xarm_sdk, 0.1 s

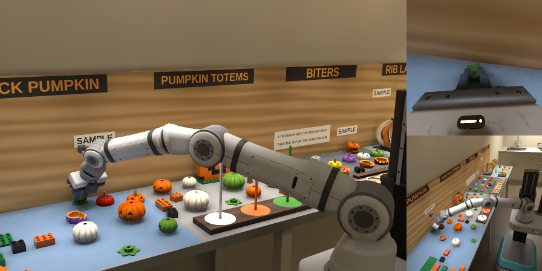R 494 -770 820, 12 -61 -79, -98 -20 0, 22. Base. Camera 867 585 1334, -52 -83 -22, -85 53 1
arm.set_servo_cartesian([493.8, -769.8, 820.2, 179.9, -38.2, -78.6])
arm.set_gripper_position(169)
base.move(0.0, 0.0, 0.0)

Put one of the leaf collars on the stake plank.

arm.set_servo_cartesian([485.9, -760.7, 852.1, 179.9, -38.3, -80.9])
arm.set_gripper_position(138)
